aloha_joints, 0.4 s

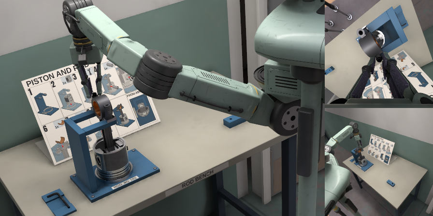R joints -56 119 83 77 63 102 -147, 759 121 1052, 0 0 -100, 85 53 0, 18. Torso joints 609. Base. Camera -239 1142 1711, 53 -71 -47, -83 -54 -11
[-0.979, 2.074, 1.452, 1.336, 1.099, 1.786, -2.568, 0.15, 0.609, 0.000, 0.000, 0.000]

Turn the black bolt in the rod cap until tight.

[-0.983, 2.079, 1.464, 1.342, 1.092, 1.774, -2.728, 0.13, 0.610, 0.000, 0.000, 0.000]
